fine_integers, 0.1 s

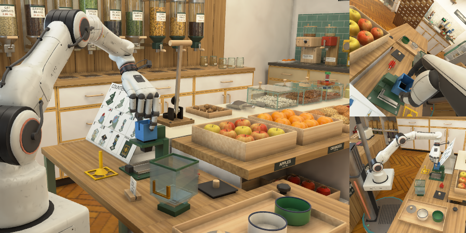R 679 142 183, 1 0 -100, -31 -95 -1, 34, tips 22 27 177, 21 102 178, 9 64 89, -14 61 79, -31 60 72. Base. Camera -333 -707 515, 79 57 -23, 58 -81 1
67885,14202,18312,-30995,4890,-173,3416,2157,2749,17667,2110,10171,17819,935,6417,8911,-1431,6100,7926,-3126,5950,7190,0,0,0

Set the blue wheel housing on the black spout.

67915,14237,17606,-30991,4891,-188,1909,2346,5383,17151,2445,7566,17206,940,6347,8896,-1453,6142,7895,-3043,5899,7227,8,15,0
